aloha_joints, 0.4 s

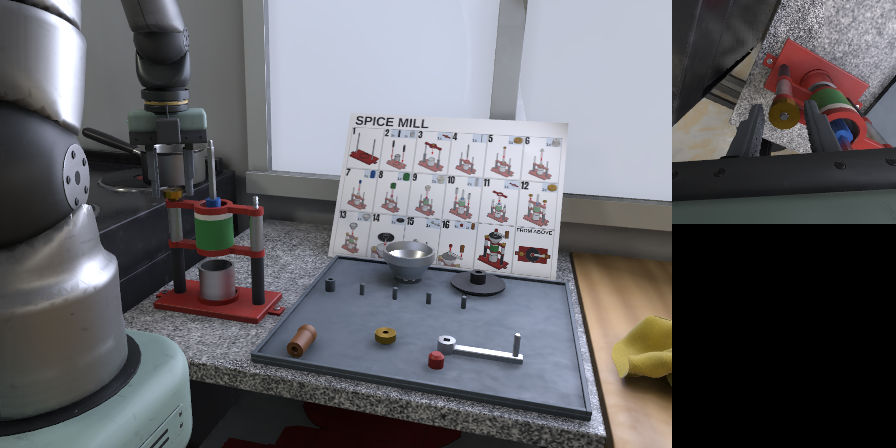R joints -20 25 -2 111 2 44 164, 491 148 186, 0 0 -100, 54 -84 0, 38. Torso joints 564. Camera -289 -352 414, 91 27 -30, 29 -96 1
[-0.345, 0.441, -0.037, 1.933, 0.027, 0.765, 2.864, 0.35, 0.564]

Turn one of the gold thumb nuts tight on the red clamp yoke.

[-0.332, 0.442, -0.023, 1.934, 0.024, 0.763, 2.813, 0.39, 0.564]
